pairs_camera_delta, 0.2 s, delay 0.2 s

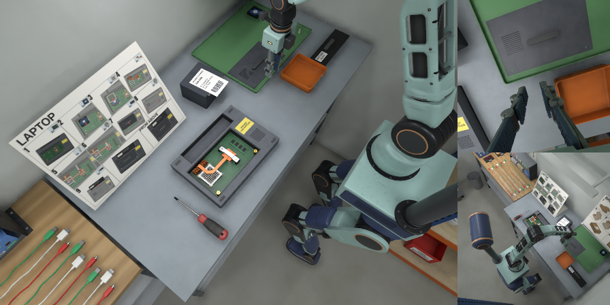R 155 -295 1041, 0 44 90, 65 -68 34, 28. Base. Camera 884, 0 -45 -89

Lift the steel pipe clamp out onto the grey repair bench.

position x=-46 y=+81 z=-41 rotation rx=-0.4 ry=-0.1 rz=+0.0 | base forward=+0 left=+0 turn_left=+0.0
